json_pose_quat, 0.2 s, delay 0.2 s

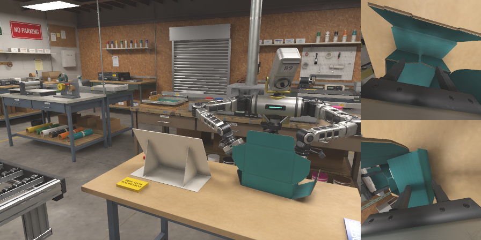R 437 -120 93, 17 59 -79, -12 -78 -62, 52. L 485 148 84, 0 -8 -100, 99 -15 1, 77. Base. Camera 1745 100 638, -89 -40 -23, -41 91 0
{"right": {"position": [0.437, -0.120, 0.093], "rotation": [0.321, -0.941, 0.086, -0.063], "gripper": 0.052}, "left": {"position": [0.485, 0.148, 0.084], "rotation": [0.029, 0.759, 0.650, -0.025], "gripper": 0.077}, "base": [0.000, 0.000, 0.000]}

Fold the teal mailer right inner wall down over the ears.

{"right": {"position": [0.451, -0.080, 0.071], "rotation": [0.169, -0.967, 0.102, -0.163]}, "left": {"position": [0.481, 0.148, 0.074], "rotation": [0.025, 0.760, 0.648, -0.027], "gripper": 0.078}}
